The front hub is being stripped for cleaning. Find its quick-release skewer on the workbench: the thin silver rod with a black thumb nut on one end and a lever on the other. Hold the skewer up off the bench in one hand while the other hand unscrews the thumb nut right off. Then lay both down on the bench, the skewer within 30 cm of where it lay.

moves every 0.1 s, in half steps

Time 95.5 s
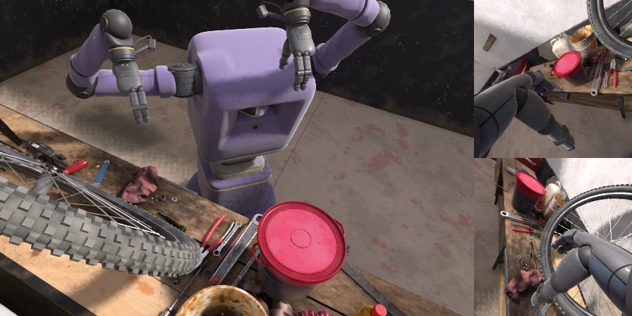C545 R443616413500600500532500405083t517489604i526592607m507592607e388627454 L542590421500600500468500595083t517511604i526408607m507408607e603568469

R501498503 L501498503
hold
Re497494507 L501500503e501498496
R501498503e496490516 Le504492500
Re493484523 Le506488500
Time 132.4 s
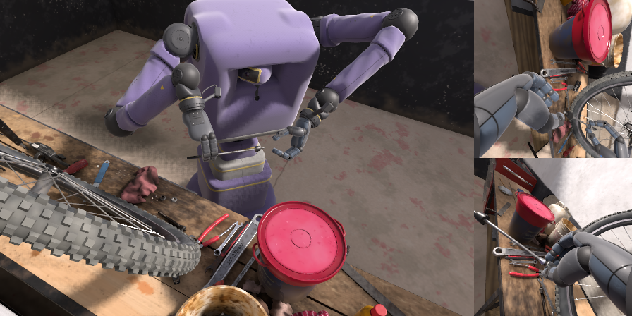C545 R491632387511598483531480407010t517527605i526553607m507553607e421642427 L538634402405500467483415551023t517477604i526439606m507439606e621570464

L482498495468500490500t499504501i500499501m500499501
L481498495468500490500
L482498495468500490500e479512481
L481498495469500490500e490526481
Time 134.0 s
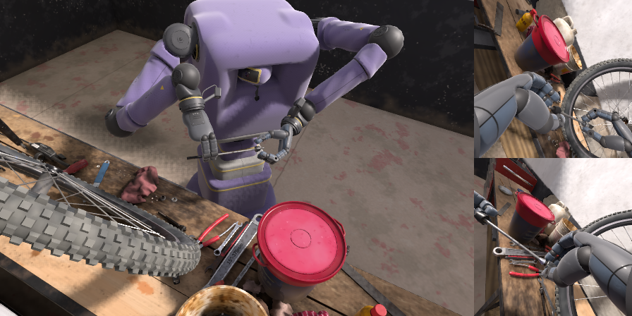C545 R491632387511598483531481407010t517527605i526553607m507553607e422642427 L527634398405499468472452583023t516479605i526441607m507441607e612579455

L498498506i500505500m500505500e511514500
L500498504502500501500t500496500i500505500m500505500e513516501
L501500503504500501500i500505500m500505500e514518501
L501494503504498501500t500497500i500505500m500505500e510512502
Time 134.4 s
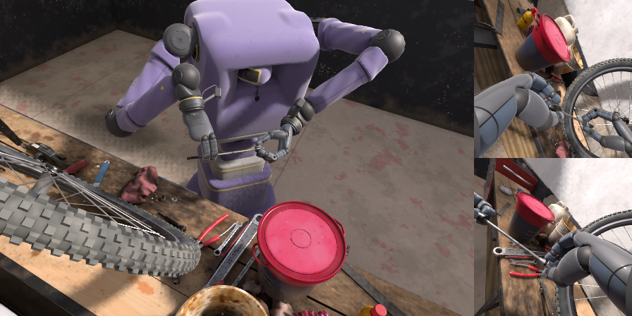C545 R491632387511598483531481407010t517527605i526553607m507553607e422643427 L527635398405499467472450582013t517475605i526447607m507447607e614582455

L500496504506500502500t500497500i500505500m500505500e512512502
L500498504511500504500t500501500i500505500m500501500e507506503
Re503502499 L502498501524500509500i500506500m500499500
L501496503545500516500i500506500
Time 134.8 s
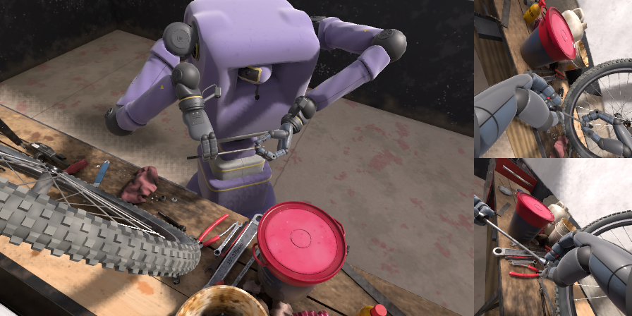C545 R491632387511598483531480407010t517527605i526553607m507553607e421642428 L527635398405499467475437574011t516476606i526449607m507449607e616582456

L501500503569500522500
L502494501585500529500i500506499
L501496503595500532500t501495499i500503498m500502499
L500496504598500536500t501494499i500504498
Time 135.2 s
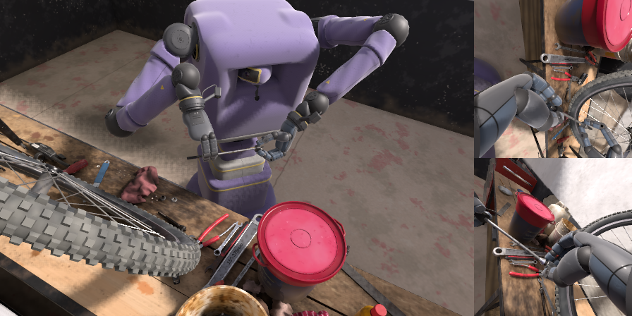C545 R491632387511598483531480407010t517528605i526553607m507553607e422642427 L527635398406500467494402519009t516475605i526451607m507451607e614573458

L499496504600500537500t501493499i500505498m500503499e480500490
L499496504602502535500t501493498i500505498e495538481
L502498507607502535500t501492498i500506498m500503499e506576474
L502500507607502535500t501492498e508600473
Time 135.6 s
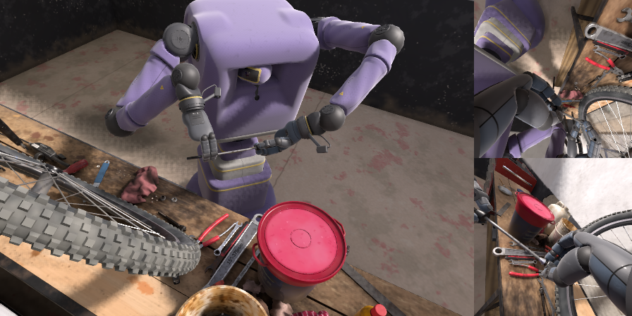C545 R491632387511598483531480407010t517527605i526553607m507553607e422642427 L526634398405500467519418446007t516474605i526451606m507451606e612579455

L502502507607502535500t501491498i500507497m500503499
L500498506606500537500
L498496506606500537500t501490498m500504499
L500496506604500536500i500507497
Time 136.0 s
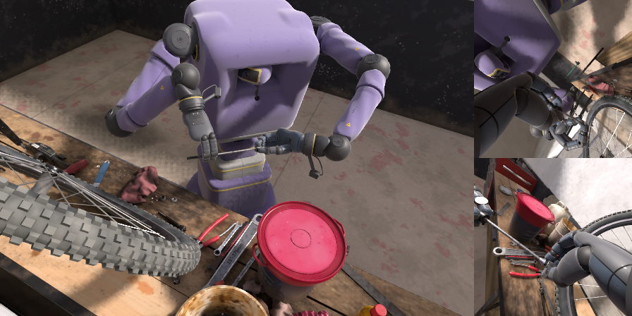C545 R491632387511598483531480407010t517527605i526553607m507553607e422642427 L527634398405500468531477408007t517474605i526452606m507452606e609598450

L500496506605500539500e472582489
L500496504605500539500
L499498504604500536500
L500498504604500536500e504562512
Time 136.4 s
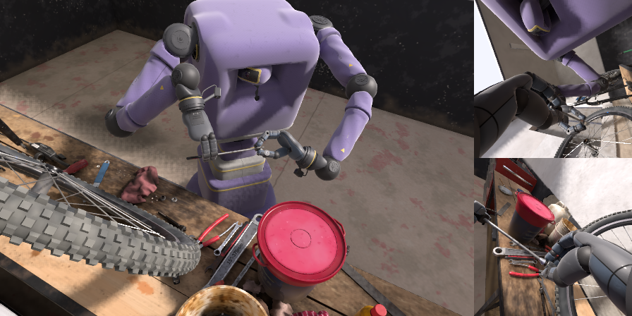C545 R491632387511598483531481407010t517527605i526553607m507553607e422642427 L527634398405500468524566428006t517474606i526452607m507452607e606614450

L500496504604500536500
L499496504602500535500e524544520
L501498503604500536500
L501496503598500534500e534528524
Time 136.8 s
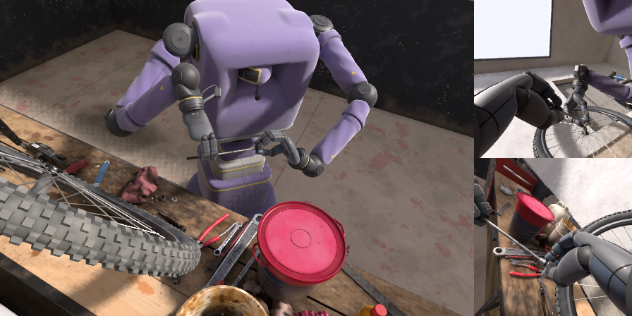C545 R491632387511598483531481407010t517527605i526553607m507553607e422642427 L527634398405499468500600496006t517474606i526452607m507452607e612624454

L501498503597500533500e531514519
L499498502598498534500
L500498500600498535500e536516525
L502496501594500534500
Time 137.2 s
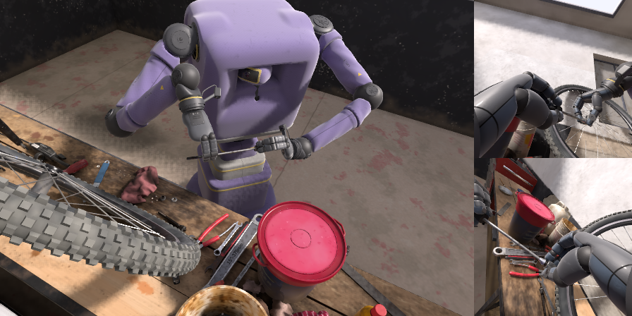C545 R491632387511598483531481407010t517527605i526553607m507553607e422643427 L527634398405499468477573564006t517474606i526452607m507452607e620627460

L502498501586500531500e524500516
L502498501583500528500
L499498502580500527500e515470499
L501498503576500525500e508440486
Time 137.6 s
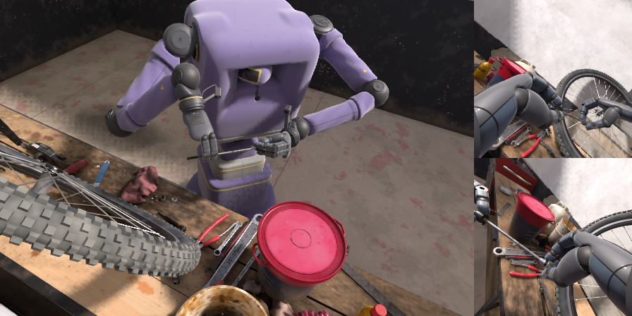C545 R491632387511598483531480407010t517527605i526553607m507553607e422643427 L527634398405499468468517593006t517474606i526452607m507452607e625625462

L501498503563500520500e501428481
L502498501545498516500e496432481
L502498501538498513500e493440484
L502498501536500512500e494442489
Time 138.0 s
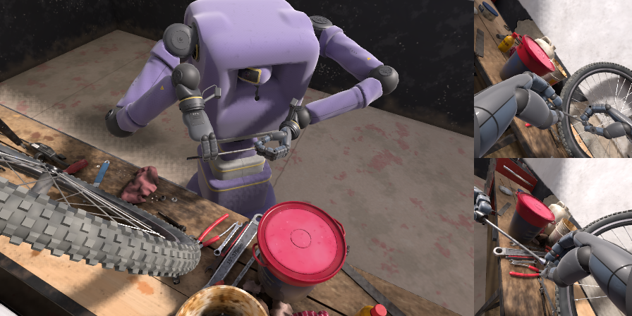C545 R491632387511598483531481407010t517527605i526553607m507553607e422643427 L527635398405499467468483593006t517474606i526452607m507452607e625611458

L499496502536500512500e487432489
L499496504536500512500e466392483
L499496502538500513500e443358482
L503496499540500513500e435366492
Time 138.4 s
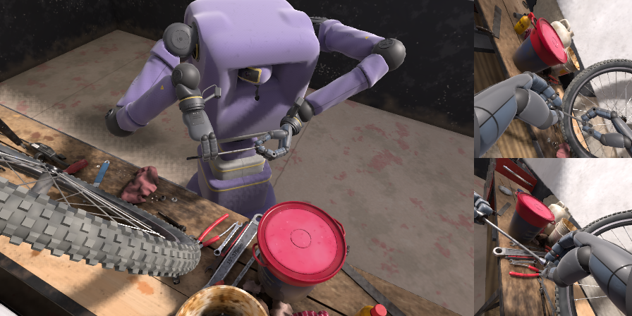C545 R491632387511598483531481407010t517527605i526553607m507553607e422642427 L527635399405499468472452583006t517474606i526452607m507452607e618588455

L504496500542500514500e451402505
L504494501542500514500e467436508
L504498501538498513500e482462508
L502496501523498507500
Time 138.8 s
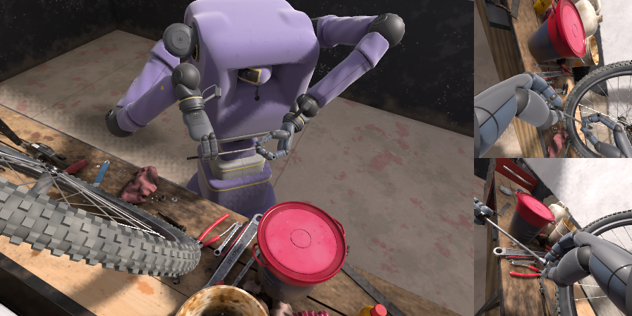C545 R491632387511598483531481407010t517527605i526553607m507553607e422643427 L527635398406500467477428566006t517474606i526452607m507452607e610572457

Rt505534483i500474484m500484492 L501496503507500503500
hold
hold
Lt500493498i500505498m500502499
L499498502498500499500t500498500i500501500m500501500
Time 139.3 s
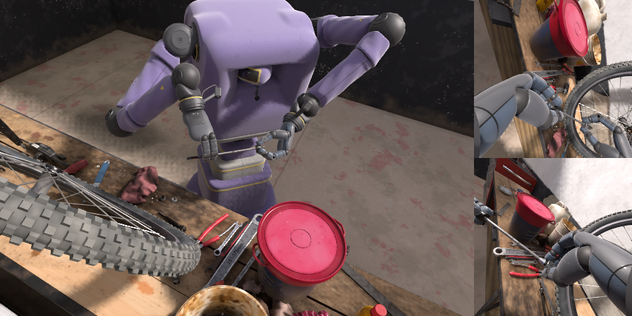C545 R491632387511598483531480407010t517527606i526553606m507553606e422643427 L527634398405500467478427565006t517474606i526452607m507452607e610572457

L499498502496500499500t500501500i500499500m500499500
L500496504489500496500t500503500i500497500m500497500
L500496504456500485500t500505500i500493500m500493500
Re503498499 L499496504420502473500t500511499i500485499m500486499e502560477
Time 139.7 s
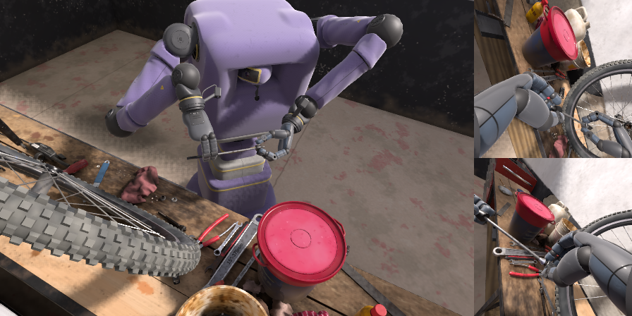C545 R491632387511598483531480407010t517527606i526553606m507553606e422643427 L527634398405500468473446580015t516478606i526447607m507447607e608573456

L496498505403502467500t500507500i500487499m500487499e531612476
L501498503399498467500t500503499i500493499m500493499e544634485
L503498503399498467500t500499500i500499500m500499500e537638497
L502496505399500467500e529630509
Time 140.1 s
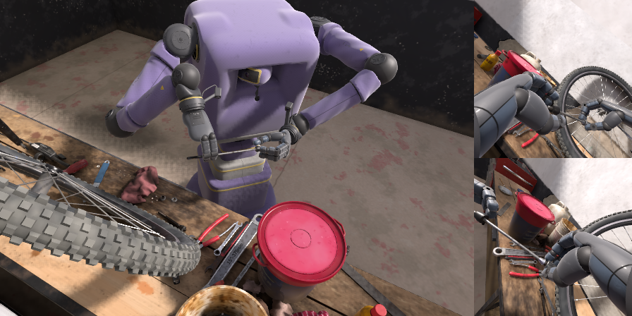C545 R491632387511598483531480407010t517527606i526553606m507553606e422643427 L527634398405499468468521592030t516482605i526437606m507437606e615598453

L502498505400500465500
L503500503400500465500e492572503
L499498504399500467500
L500500504401500468500e478542496
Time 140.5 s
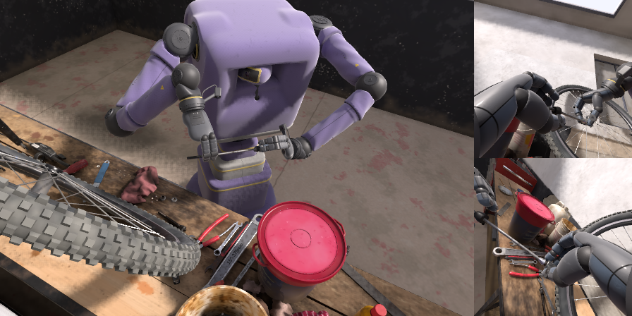C545 R491632387511598483531480407010t517527606i526553606m507553606e422642427 L527634398405499467482585550029t516482606i526438607m507438607e615614453

L498498506402502466500e478534496
L499498504402502466500e477530498
L500496504400500465500e476522495
L500498504400500465500
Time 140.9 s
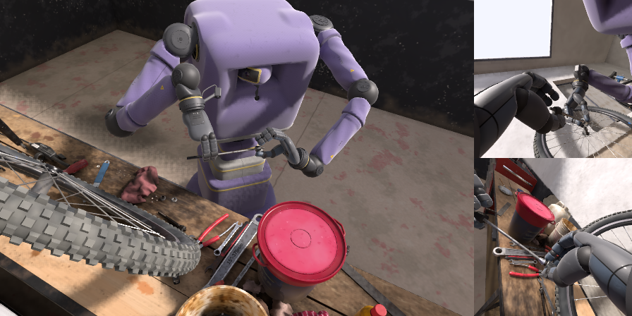C545 R491632387511598483531480407010t517527606i526553606m507553606e422642427 L527634398405499468506597478029t516482606i526438607m507438607e611620453

L500498504398500465500
L500498504396500464500
L500498504398500465500
L500496504399500463500
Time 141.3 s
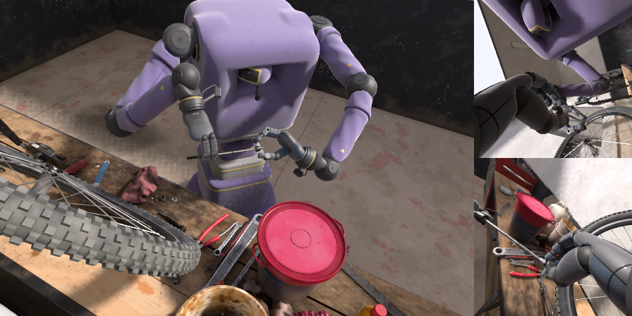C545 R491632387511598483531480407010t517527606i526553606m507553606e422642427 L527634398405499468527550418029t516482606i526438607m507438607e606614449

L503498503397500462500
L503498503396500464500
L503498503396502464500
L501498503396500464500
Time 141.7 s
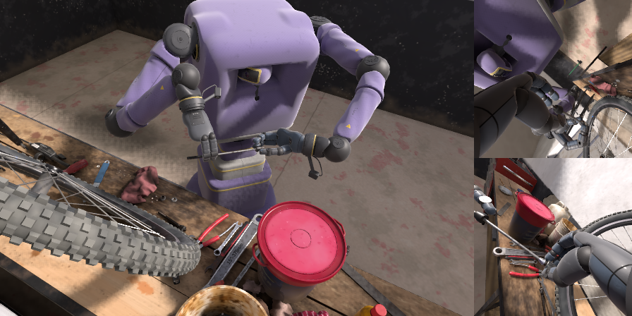C545 R491632387511598483531480407010t517527606i526553606m507553606e422642427 L527634398405500468531470410029t516482606i526438607m507438607e609599450

L502498501398500465500e528426522
L501496503398500465500
L501496503398500465500
L502498501398500465500
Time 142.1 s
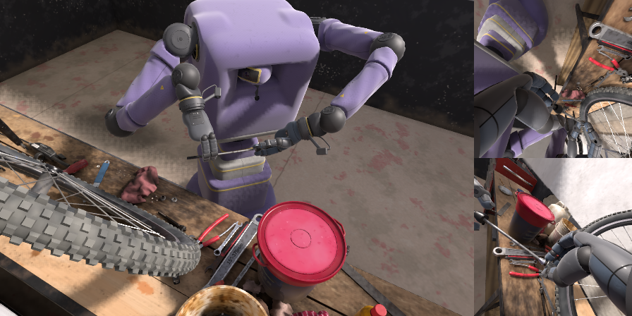C545 R491632387511598483531480407010t517527606i526553606m507553606e422642427 L527634398405500468514410459029t516482606i526438607m507438607e615584455

L502498501398500465500
L502496501400500465500
L502494501403500467500
L499494502403498469500e462462498
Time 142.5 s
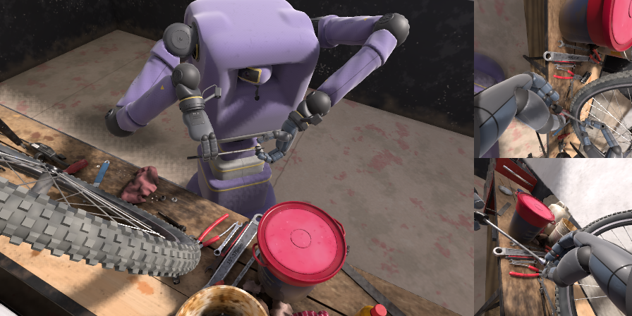C545 R491632387511598483531480407010t517527606i526553606m507553606e422642427 L527634398405500469490406532029t516482606i526438607m507438607e614572458

L497494501403498469500e472494489
L502498501402498466500e495544479
Re503500499 L504498501411500470500e515570478
L504498501447498482500
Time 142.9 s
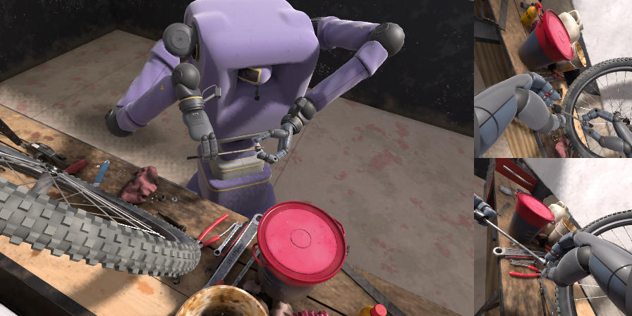C545 R491632387511598483531481407010t517527606i526553606m507553606e422642427 L527635398405500468473449582029t516482606i526438607m507438607e612578455

hold
hold
hold
Lt500495500i500505500m500505500e513516501
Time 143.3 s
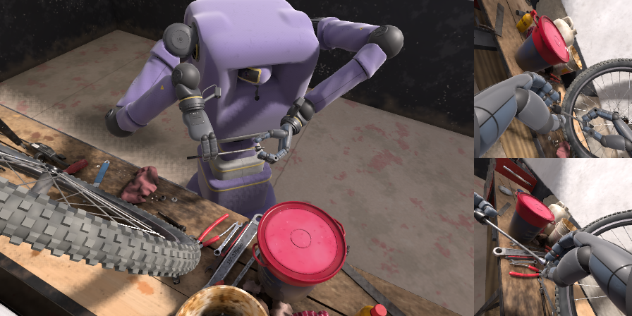C545 R491632387511598483531480407010t517527606i526553606m507553606e422642427 L527634398406500467471452583029t516482606i526438607m507438607e612579455

hold
L502496501502500501500t500495500i500505500m500505500e514518501
L501498503504500501500t500496500i500505500m500505500
Lt500496500i500505500m500505500
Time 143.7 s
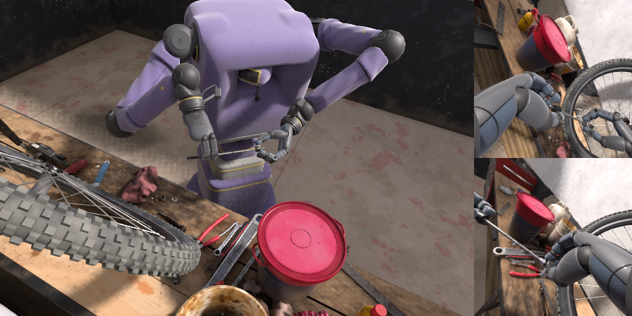C545 R491632387511598483531481407010t517527606i526553606m507553606e422643427 L527635398406500467472450582016t517476606i526444607m507444607e615582455

L501494503504500501500i500505500m500505500e512512502
Re501498503 L501496503509500504500t500496500i500505500m500505500e516514504
L501498503517500507500t500496500i500505500m500505500e511506504
L501496503534500513500t500501500i500505500m500500499
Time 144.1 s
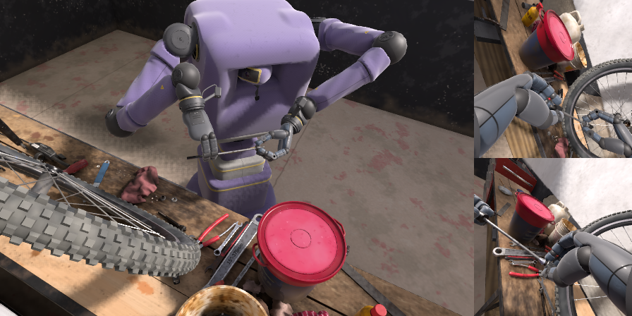C545 R491632387511598483531480407010t517527606i526553606m507553606e422642427 L527635398406500467474441577009t517474606i526449607m507449607e617583456

L501500503555500519500t500498499i500501499m500501499
L502498501578500526500t501494498i500503498m500502499
L501498503593500532500t501489497i500505498
L500494504597500533500t501489497i500507497m500503499
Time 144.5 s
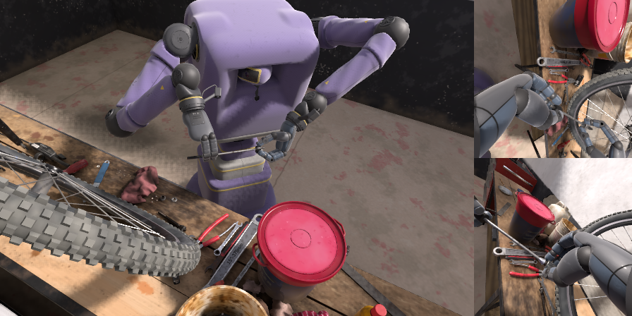C545 R491632387511598483531480407010t517527606i526553606m507553606e422643427 L527635398406500467490405528007t517472605i526449607m507449607e615575458

L500494504594502534500e471474497
L500494504596502535500m500504498e488516487
L502500505603502534500e501554477
L502500505607502535500e505584472
